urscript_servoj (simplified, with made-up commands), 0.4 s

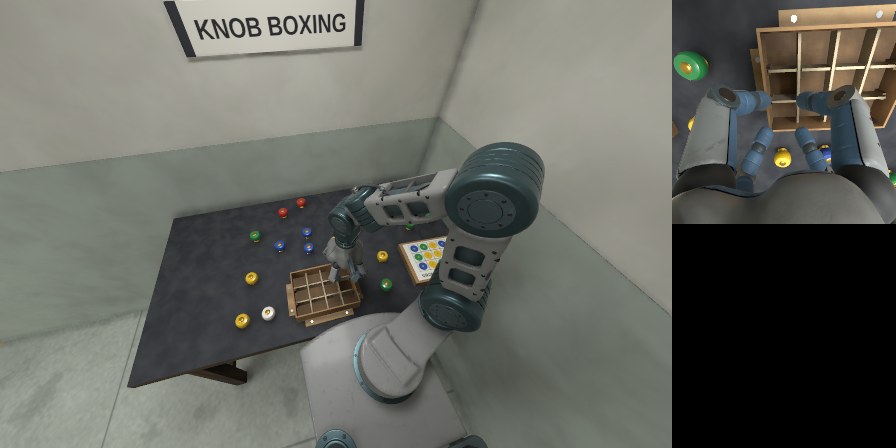R joints 70 -108 5 134 0 41 -2, 338 11 93, 1 0 -100, 77 63 1, 50, tips 0 -35 158, 34 0 158, 0 34 158, -34 0 158. Torso joints 574. Base. Camera 13 140 742, 61 -19 -77, -30 -95 0
servoj([1.2218, -1.8783, 0.0825, 2.3307, 0.0077, 0.7191, -0.0359])
rq_move(175)
set_thumb([0.000, -0.035, 0.158])
set_index([0.034, 0.000, 0.158])
set_middle([0.000, 0.034, 0.158])
set_ring([-0.034, 0.000, 0.158])
set_torso([0.574])
set_base([0.000, 0.000, 0.0000])

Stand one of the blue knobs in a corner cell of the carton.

servoj([1.2728, -1.6034, 0.1524, 2.2138, 0.0213, 0.7589, -0.2298])
rq_move(170)
set_thumb([0.000, -0.036, 0.158])
set_index([0.036, 0.000, 0.158])
set_middle([0.000, 0.036, 0.158])
set_ring([-0.036, 0.000, 0.158])
set_base([0.000, 0.000, -0.0002])
